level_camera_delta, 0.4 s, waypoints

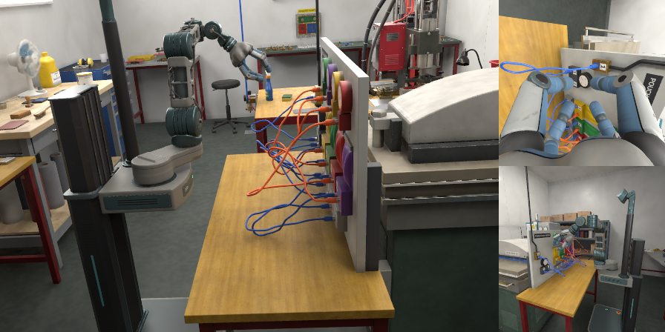R 35 319 1862, 72 69 -2, 46 -51 -73, 45, tips 0 -32 158, 32 0 157, 0 32 158, -32 0 157. Base. Camera 1522, -3 36 93, 100 7 0

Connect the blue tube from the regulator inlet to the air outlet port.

R445474502499501500499t500500500i500500500m500500500r500500500 B500500500
